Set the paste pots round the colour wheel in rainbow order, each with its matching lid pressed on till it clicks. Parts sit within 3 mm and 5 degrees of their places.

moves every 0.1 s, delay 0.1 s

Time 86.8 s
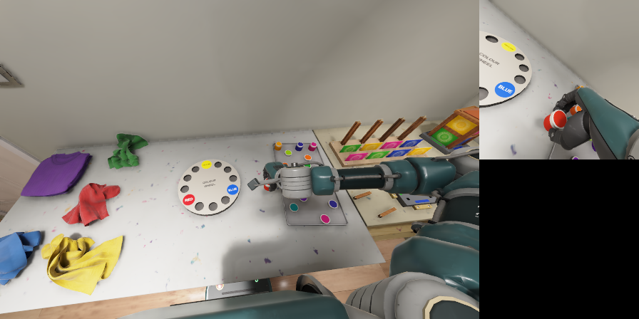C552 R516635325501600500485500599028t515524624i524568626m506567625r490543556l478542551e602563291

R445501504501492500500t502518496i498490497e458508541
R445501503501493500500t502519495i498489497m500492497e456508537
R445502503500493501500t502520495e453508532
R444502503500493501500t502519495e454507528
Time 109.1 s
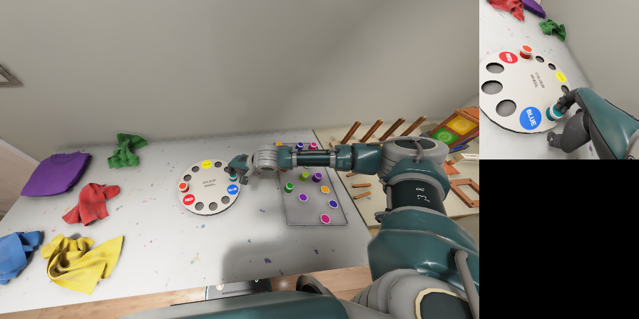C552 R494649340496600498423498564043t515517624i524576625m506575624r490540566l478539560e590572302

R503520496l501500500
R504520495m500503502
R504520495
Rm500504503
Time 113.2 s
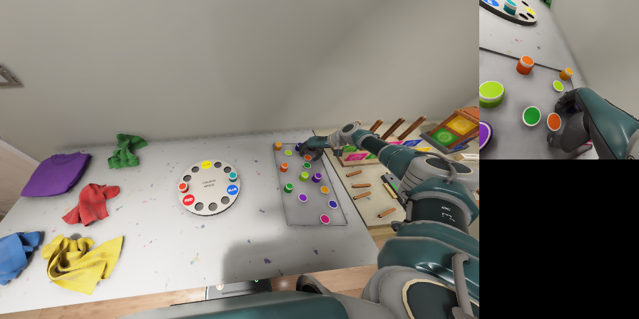C552 R583659375500600500418500557047t515516624i524578626m506577625r490540566l479539560e599576290

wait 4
R499498499
hold
hold
hold
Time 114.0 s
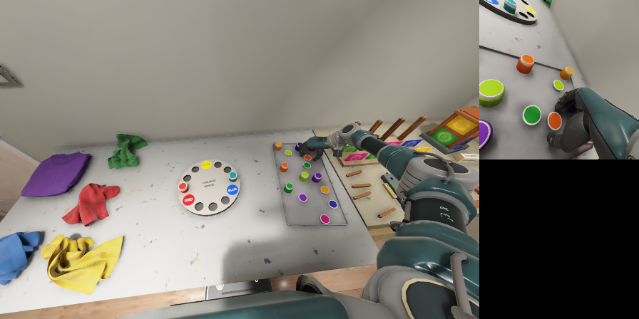C552 R583659376500600500418500557047t515516624i524578626m506577625r490540566l479539560e599575290

R498500498t500505500i500494500m500495500
R498502498t500510500i500489500m500490500
Rt501509499i500495499m500496499r500500499l500500499
Rt501500500i500498500m500499500r500500501l500499500
Rt500499500i500498500m500499500
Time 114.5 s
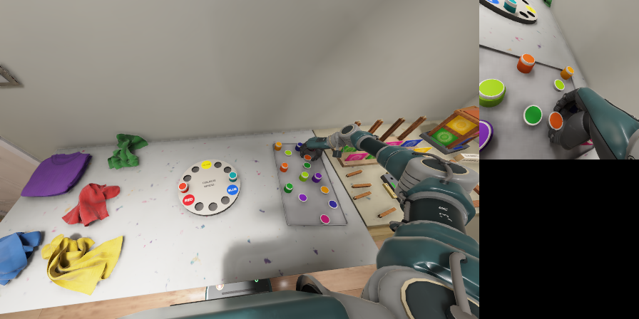C552 R583660375500600500418500557034t515523624i524572625m506571625r490540565l479539559e598576290

Rt501514497i499490498m500492498r500500499l500500499
Rt502529491i498484496m500485495r500500497l501500497
R499498498t504537486i498481494m499483493
R499491498t503534487m499485494r500500497l501501497
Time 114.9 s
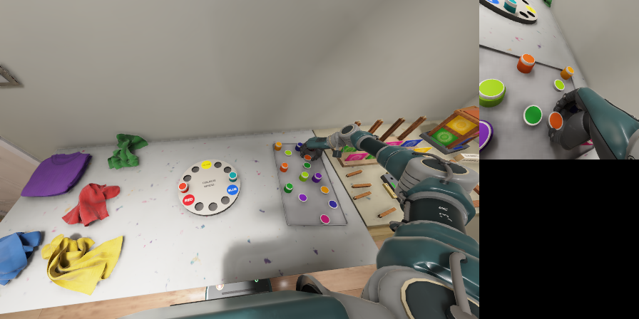C552 R583660375500600500418500557028t515525624i524569625m506567624r490540563l479539557e598576290

R499480499t503532488r500500497
R499465498500501500500t503529490i497483495m500487495r500500497l501500497e511480494
R496454496500503500500t503525492i497486496m500489496r500500497l500500498e515474491
R483456490500507500500t503521494i498488497m500491497r500500497l500500498e518474484
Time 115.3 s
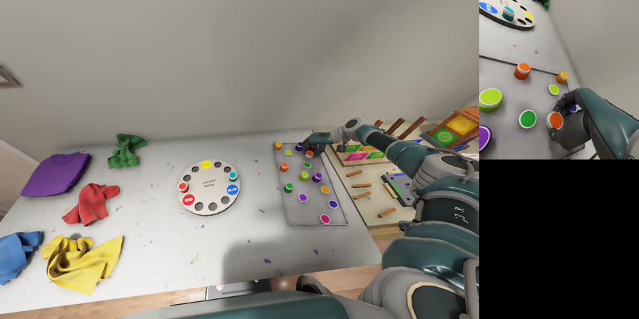C552 R582646375500600500419500558028t515525624i524569625m505567624r490540560l479539554e603567287

R467467483500511500500t502517496i498490498m501493498l500501498e518477479
R456482478500513500500t502515496i498491498m501494498r500501498
R451492476500514500500t501513497i498492498m501495499
R450498475499513501500t501513497m500495499r500501498l500501499
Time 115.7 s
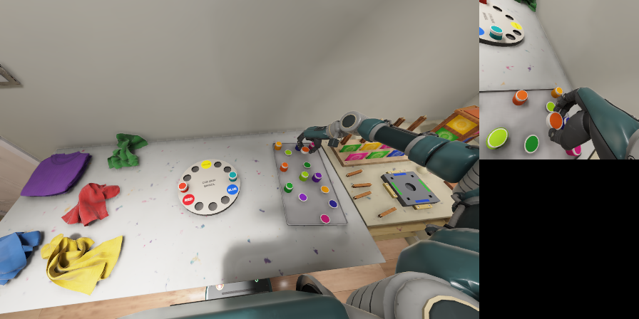C552 R566637367501600501430500572029t515524624i524569625m506568625r491541558l479540552e610559279

R452499476500512501500t501514497i499491498r499501499
R463499481500510501500t502516496i499490498m500493498
R475499487500507501500t502517496r499501499l500501499e498496504
R487499494r500502499
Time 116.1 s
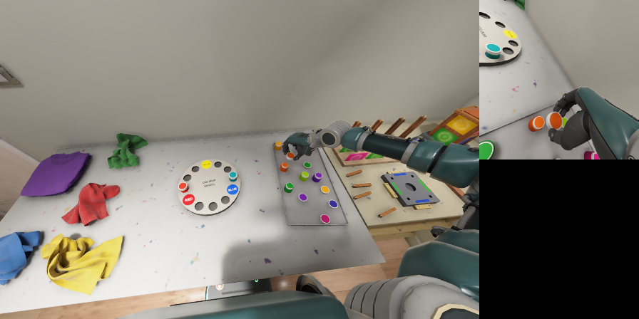C552 R551637360500600500441500581029t515524624i524569626m506568625r490541557l478541551e610557279

Rt502516496
R499500498
Rt501515497i498491498m500494498
R499501498t501514497
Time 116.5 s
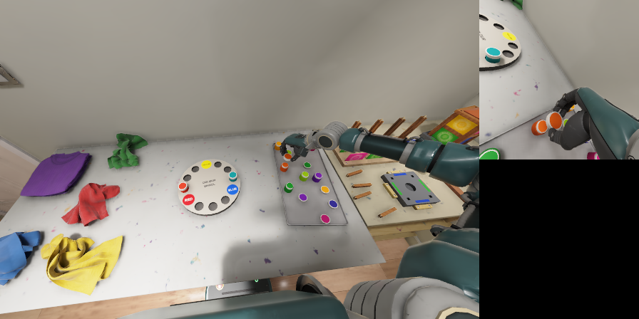C552 R550637359500600500441500581029t516524624i524569626m506568625r490543556l478542551e610556279

R499509498501501499500
R499518498501501498500
R499524498502500497500t501514497i499492498m500495498
R499525498502500497500
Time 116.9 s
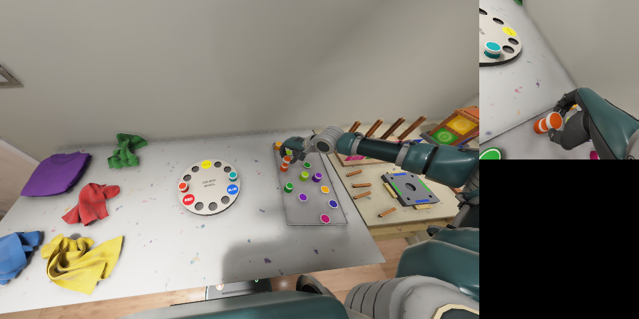C552 R550644359502600502442500581029t515524624i524569626m506568625r490543556l478542551e609558281

R499520498502500498500
R500514498
R500509499
R499507499
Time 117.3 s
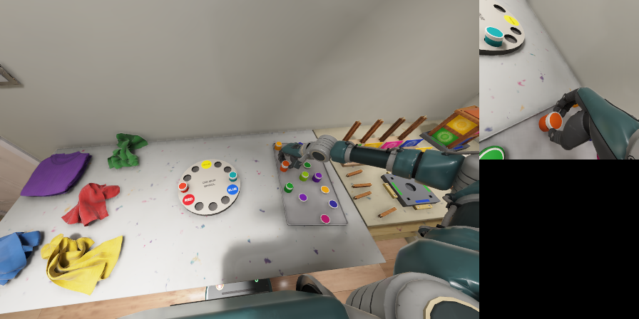C552 R550651359503600503442499581029t515524624i524569626m506568625r490543556l478542551e608561282

R499505499
hold
hold
R499500498t501508498i499496499m500497499
R499499498t500499500i500499500m500499500
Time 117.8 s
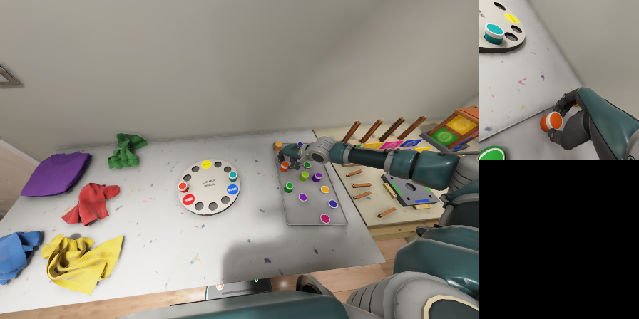C552 R550652359504600503442499581029t515524624i524569626m506568625r490543556l478542551e608562283

R499500499499500500500i500501500m500501500
R499503499499500501500t500498500i500502500m500502500
R500507498498500502500t500498500i500502500m500503500
R500509498498500503500t500498500i500503500m500503500
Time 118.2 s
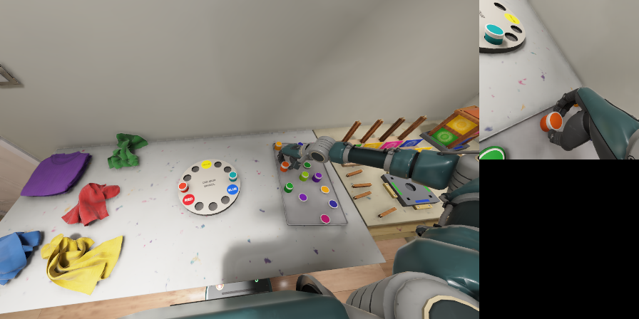C552 R550652359503600502442500581034t515521624i524571626m506569625r490543556l478542551e607562283

R500506499t500496500i500506500m500506500r500499504l500499503
R499501499500500501500i500505500
Rr500498507l501498506
Rl500499504
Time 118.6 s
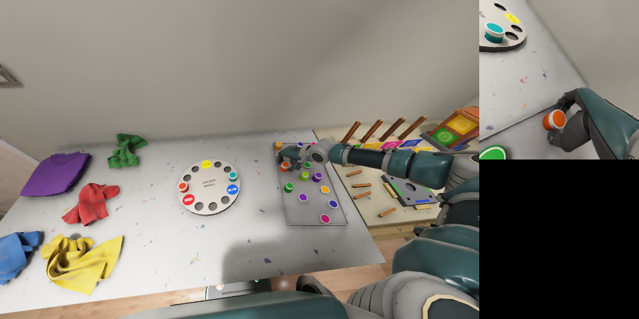C552 R550655359500600501442500581043t515518624i524576626m506576625r490542559l478541553e607562283

Rt500504500i499496500m500498501r500499506l501499505
R499501498t500506500i499494500m500492501
R499502498t500505500i500494499m500491500
Rt500504500i500494500m500494500
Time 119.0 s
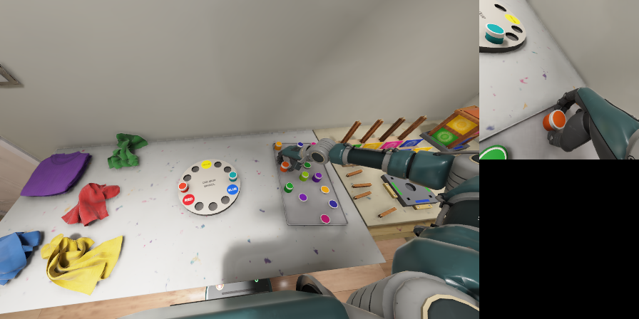C552 R550655359500600501442500581035t515522624i523572626m506571626r490540566l479539559e607563283

Rt500504500i500495500m500497500
Rt499500500i500501500m500499500
R498498498t501514497i499495498m500493497r500500498l500500499
R498491498t503527491i498488496m499487494r500500497l500500497
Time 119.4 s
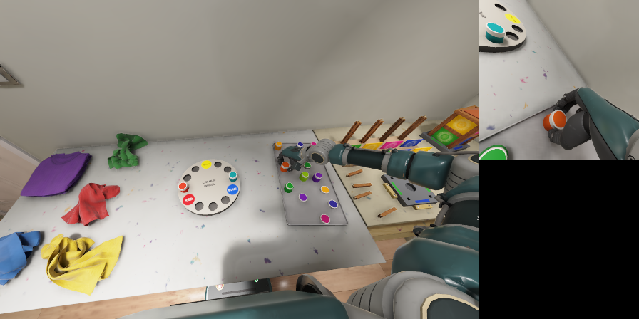C552 R550655359500600500442500581030t515524624i524570625m506568625r490540566l479539559e607563283

R499481499t503532488i498485495m499485493e503490497
R499466499t503529489r500500497
R495455498t503529489i498483495m500484494r500500497l501501498
R482457496t502528490l501501498
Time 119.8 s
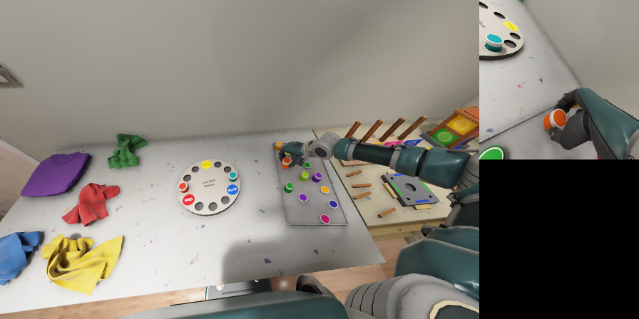C552 R550643358500600501442499581027t516526624i523569625m506567624r490540562l479540556e609558280

R467466495t502527491i499484496m500485495r500500497l501501498
R454481494t502526491i499486496m499487495l500500498
R448493494t502523493i499488497m499488496r500500497l500500498e484498525
R446501493t501520494i498490497m500490496l500500498
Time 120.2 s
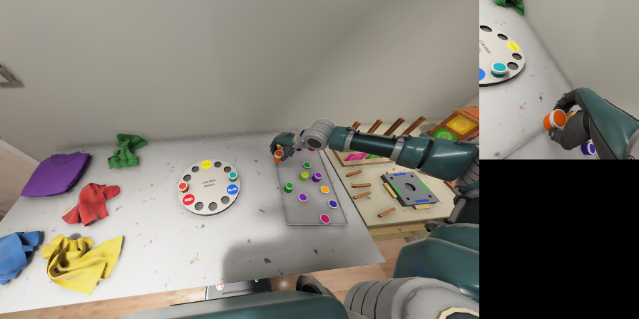C552 R530633356500600501442500581027t515526624i524569625m506566625r490540559l479540553e606555286

R446501493t501517495i498490498m500491497r500501498
R446502492t501516496i498491498l500501499
R446502492t501516496m500492497r500501499
R446502492t501517496i499491498m500491497r499501499l500501499
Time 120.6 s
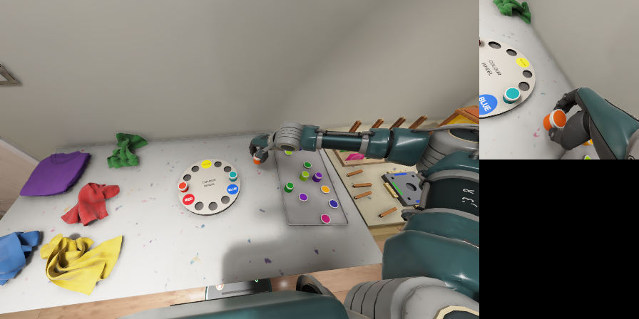C552 R510634354500600500442500581028t515525624i523569625m506566625r490541557l479541552e595559298

R446502493t501519495e465508528
R446503493i499490498r499501499
R446502493r500501499
R447503492i499491498
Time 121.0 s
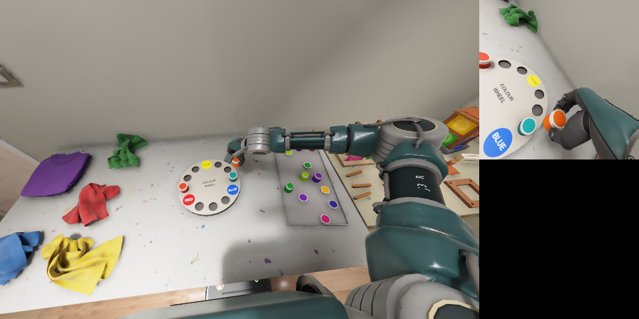C552 R488636351500600500442500581028t515525624i524568625m506566625r490542556l478542551e580564310

R447502493e457509520
R446502493t501517496e453505519
R446502493
R446502492t501516496i499492498m500492497
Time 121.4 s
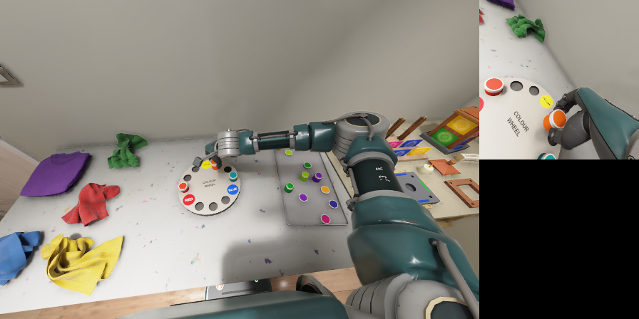C552 R465637349500600500442500581028t515525624i524568625m506566625r490543556l478542551e560567318

R447502492
R448502493e450505506
R450502493t501516496m499493497
R461501494
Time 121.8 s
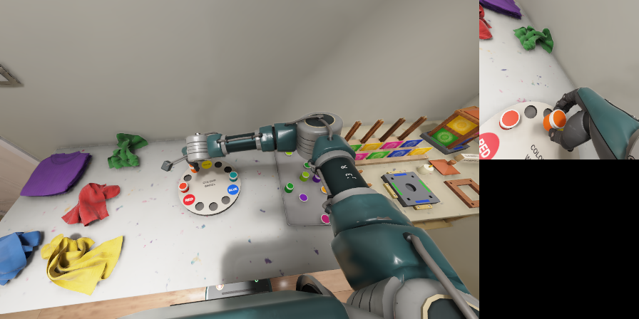C552 R441638346500600500442500581028t515525624i524568625m506566625r490543556l478542551e540570321

R474501496
R488500498
hold
Rt502517496m500492498
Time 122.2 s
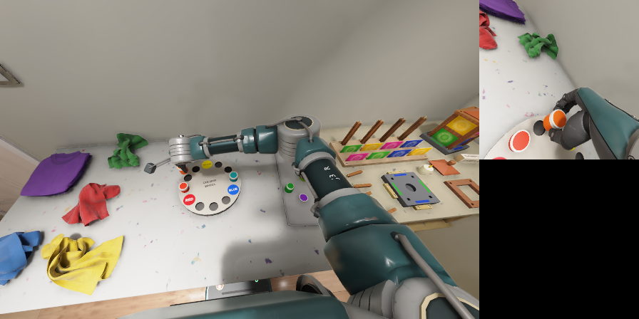C552 R437638345500600500442500581028t515525624i524568625m506566625r490543556l478542551e533571320

hold
hold
hold
R500500499t501516496m500493497
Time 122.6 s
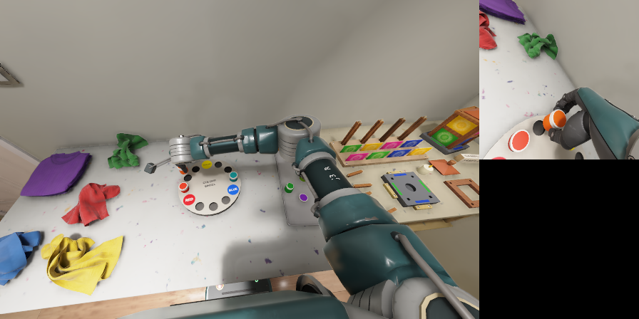C552 R437638345500600500442500581028t515525624i524568625m506566625r490543556l478542551e533571320

R500501499
Rt501514496i499493498
Rm500494498
Rt501515496
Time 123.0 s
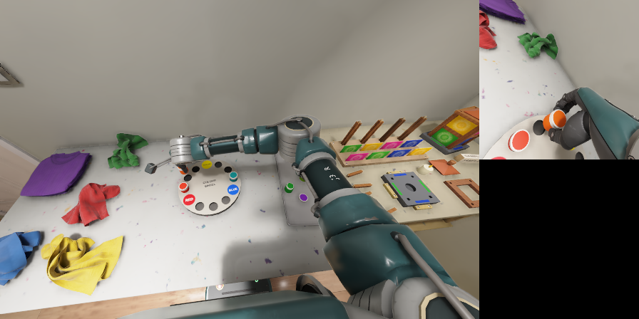C552 R437639345500600500442500581028t515524624i524568625m506566625r490543556l478542551e533571320

Rt501519495i498491497m500492497
R500505498t501522494i498489497m500490496
R500515498
R500524497t502524493i499488497m500489496
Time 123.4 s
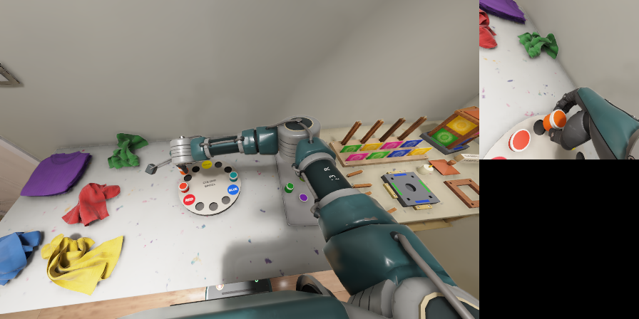C552 R437641345500600500442500581027t515525624i523568625m506566625r490543556l478542551e533573320

R500528498e496514496
R500525498e496513496
R500518499t502523493e497509497
R500513498t502522494i498489497m499490496
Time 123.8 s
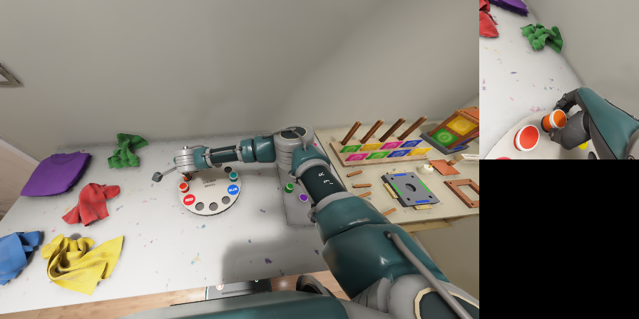C552 R437652345500600500442500581027t515525624i524568625m506566625r490543556l478542551e532579318

R499510499t502521494
R499507499t502520495i498490498m500491497
hold
Rt502519495
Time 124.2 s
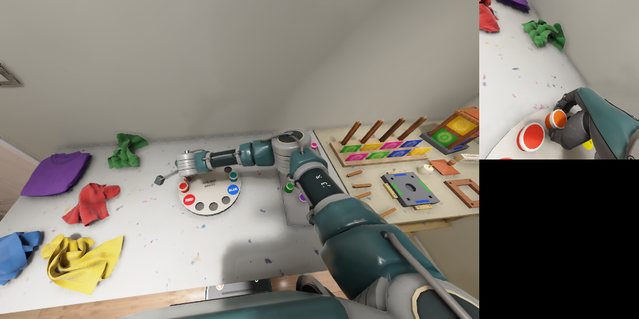C552 R437655345500600500442500581027t515525624i523568625m506566625r490543556l478542551e531580318

Rt501519495
Rt501518495i499491497m500492497
R500500499t500509498i500495499m500496499
R500499499t501500500i500500501m500499500
Rt500499500i500501500m500501500
Rt500499500i499502500m500502500
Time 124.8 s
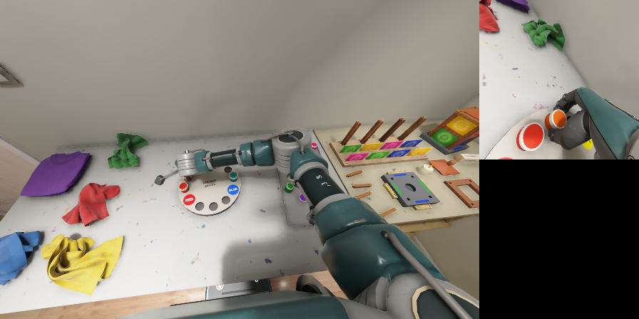C552 R437654345500600500442500581031t516523624i524570626m507567626r490543556l478542551e532580318

R499498499t500499500m500502500
Rt500498500i500503500m500503500
R499490499t500493500i500507500m500509500r500500503l500499503
R500477498499500501500t500495500i500505500m500508500r500499504
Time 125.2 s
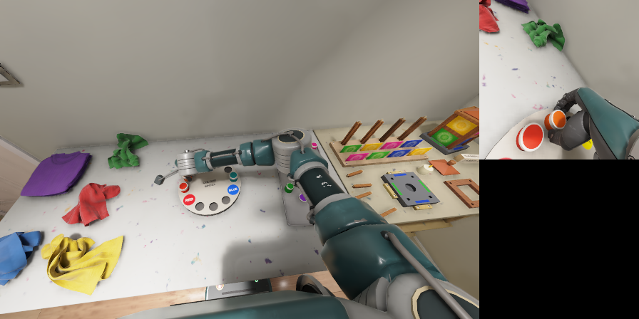C552 R437653345500600500442500581037t515520624i523573626m507572626r490542557l478541551e532580318

R503473496499500502500r500497504l501498506
R507483490498500502500r500498505
R509496487498500502500r500500504l500500503e513498501
R509504486r500500504l500500502e512501500
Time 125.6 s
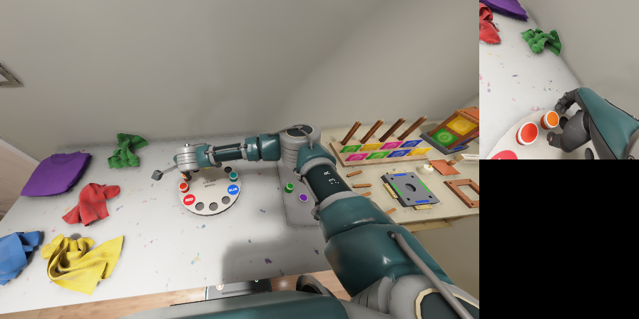C552 R439646341497600498442500581045t515517624i523576626m507577626r490540563l479540557e537576319

R507508489499500501500r500500502l500500502
R504510494r500500502
R501512497
R501515496r500500501
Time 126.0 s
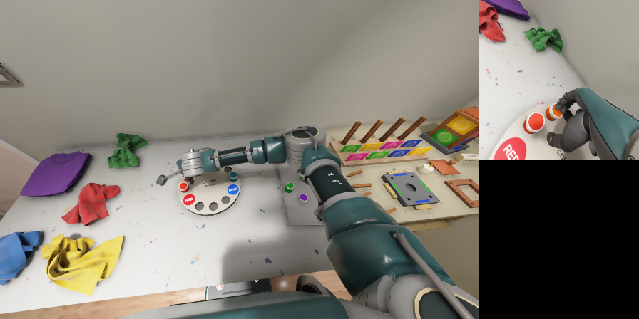C552 R441648339495600498442499581044t515517624i523576626m507576625r490540565l478540559e539578319

R502519495i501501500
R502522494
R502523494
Rm499501502
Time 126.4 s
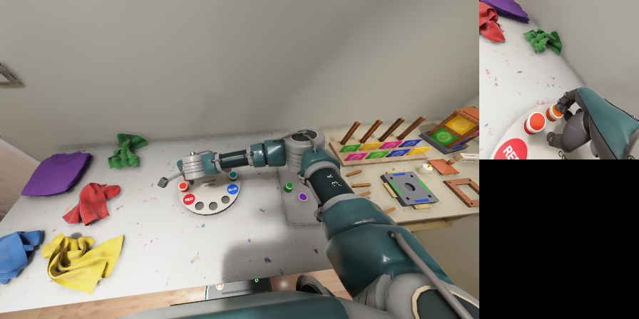C552 R440649340493600501442495581044t515517624i523576625m507576624r490540566l478540559e539580319

hold
Ri501502501m499501503
R503522495
R502514496t500499500i502503501m500503503
R501500499i502504502m500503504e497491503
